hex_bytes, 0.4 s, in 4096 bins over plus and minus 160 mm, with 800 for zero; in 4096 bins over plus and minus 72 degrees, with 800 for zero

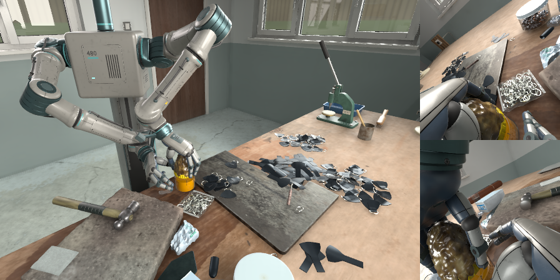R -122 478 693, 89 41 -20, -21 -2 -98, 91, tips 16 -7 122, 24 100 120, 6 99 124, -8 29 69, -17 30 60. L -97 450 685, 0 100 -1, -97 0 24, 57, tips -6 -11 120, 24 -79 123, 8 -88 123, -10 -89 119, -27 -78 107. Camera 527, 0 44 90, 100 1 0

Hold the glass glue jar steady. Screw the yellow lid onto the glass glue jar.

8E07FF51F8008008000007FD83980C8047E88068008008007F581884F7FC80D81B80B7FE6ED8077FE7F186688F8038157F97EB8097F17FF8037F47E3809800800800
